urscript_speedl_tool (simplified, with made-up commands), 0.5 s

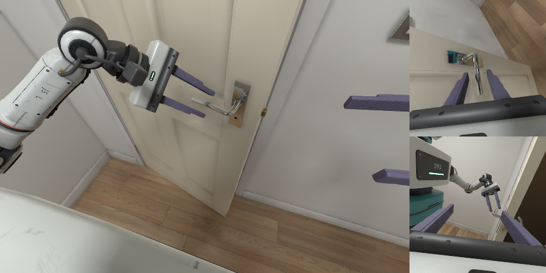R 259 205 173, -99 7 16, 15 -10 98, 128. L -2 284 345, 73 65 22, -41 67 -62, 49. Camera 1315, 0 77 63, 100 0 0

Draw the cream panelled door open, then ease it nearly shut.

right: speedl(in_tool([0.000, 0.000, 0.000, 0.00, 0.00, 0.00]), a=5)
right: rq_move(0)
left: speedl(in_tool([0.001, -0.001, 0.056, -0.01, 0.00, 0.00]), a=5)
left: rq_move(228)
